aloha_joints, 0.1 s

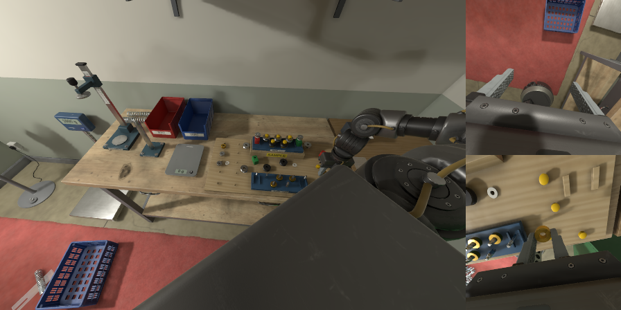R joints 90 105 -117 117 -66 -13 -42, 189 -592 95, 0 -1 -100, -62 -79 0, 29. L joints -69 125 14 44 -50 48 142, 446 758 215, 1 0 -100, 79 -61 1, 110. Torso joints 903. Base. Head -32 52. Camera 89 -41 697, 54 -33 -78, -54 -84 -1
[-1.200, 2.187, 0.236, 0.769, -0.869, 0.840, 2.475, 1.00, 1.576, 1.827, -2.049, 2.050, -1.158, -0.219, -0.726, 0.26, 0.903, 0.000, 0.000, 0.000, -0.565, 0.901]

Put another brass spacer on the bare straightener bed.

[-1.199, 2.187, 0.236, 0.769, -0.869, 0.839, 2.475, 1.00, 1.555, 1.728, -2.015, 2.205, -1.204, -0.261, -0.477, 0.16, 0.903, 0.000, 0.000, 0.000, -0.564, 0.901]
